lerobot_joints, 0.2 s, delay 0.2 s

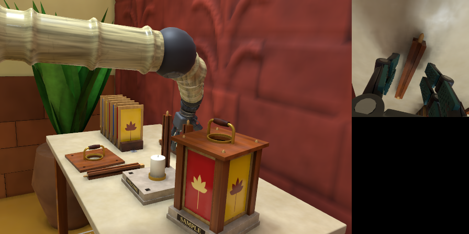R joints 88 10 67 65 -66 -53 -45, 880 136 811, -1 34 -94, -100 -1 1, 52. Torso joints 689. Base. Camera 223 -915 1233, 50 83 -24, 86 -51 5
{"j1.pos": 88.2, "j2.pos": 10.1, "j3.pos": 66.5, "j4.pos": 65.1, "j5.pos": -66.1, "j6.pos": -52.9, "j7.pos": -44.6, "grip.pos": 46, "t1.pos": 688.8, "forward.pos": 0.0, "left.pos": 0.0, "turn_left.pos": 0.0}

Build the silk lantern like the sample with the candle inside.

{"j1.pos": 86.9, "j2.pos": 9.3, "j3.pos": 65.7, "j4.pos": 63.8, "j5.pos": -66.1, "j6.pos": -51.6, "j7.pos": -45.3, "grip.pos": 46, "t1.pos": 688.8, "forward.pos": 0.0, "left.pos": 0.0, "turn_left.pos": 0.0}
